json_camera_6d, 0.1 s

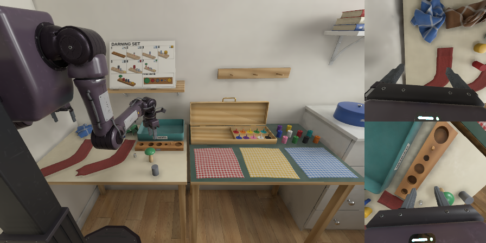R -179 84 1018, 2 88 48, 63 36 -69, 46. L -764 -10 1089, 2 88 48, 100 -1 -3, 110. Base. Camera 1482, -2 -88 -48
{"right": {"position": [-0.179, 0.084, 1.018], "rotation": [0.777, -0.320, 0.542, 0.629, 0.362, -0.688], "gripper": 0.046}, "left": {"position": [-0.764, -0.010, 1.089], "rotation": [0.023, -0.478, 0.878, 1.000, -0.005, -0.029], "gripper": 0.110}, "base": [0.000, 0.000, 0.000]}

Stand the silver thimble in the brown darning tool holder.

{"right": {"position": [-0.209, 0.091, 1.011], "rotation": [0.861, -0.259, 0.437, 0.508, 0.402, -0.762], "gripper": 0.046}, "left": {"position": [-0.763, -0.010, 1.089], "rotation": [0.023, -0.477, 0.878, 1.000, -0.005, -0.029], "gripper": 0.110}, "base": [0.000, 0.000, 0.000]}
